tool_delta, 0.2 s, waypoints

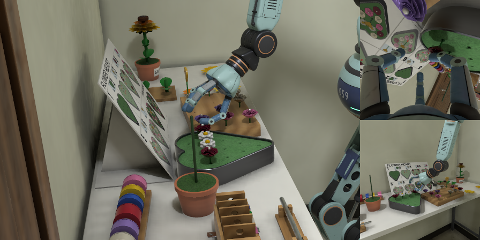R -3 550 1405, -72 61 -34, 48 7 -88, 61, tips 0 -43 147, 23 16 143, -38 22 147. Base. Camera 1442, -3 37 93, 100 8 0

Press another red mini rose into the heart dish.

R504501507501500500525t500500500i536514504m500500500 B500500500
